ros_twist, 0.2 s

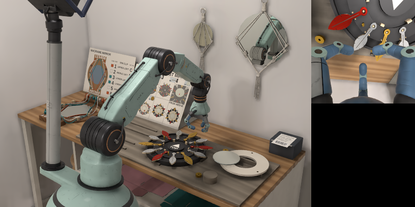R 600 10 102, 1 -1 -100, 38 92 0, 42, tips 0 -29 133, 25 14 132, -25 14 133. Base. Camera -857 -932 950, 71 59 -38, 64 -77 -2

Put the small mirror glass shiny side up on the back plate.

twist: {linear: {x: -0.002, y: -0.001, z: 0.028}, angular: {x: 0.01, y: 0.04, z: 0.00}}
gripper: {position: 0.043}
thumb: {thumb_x: 0.000, thumb_y: 0.000, thumb_z: 0.000}
index: {index_x: 0.000, index_y: 0.000, index_z: 0.000}
middle: {middle_x: 0.000, middle_y: 0.000, middle_z: 0.000}
cmd_vel: {linear: {x: 0.000, y: 0.000}, angular: {z: 0.00}}
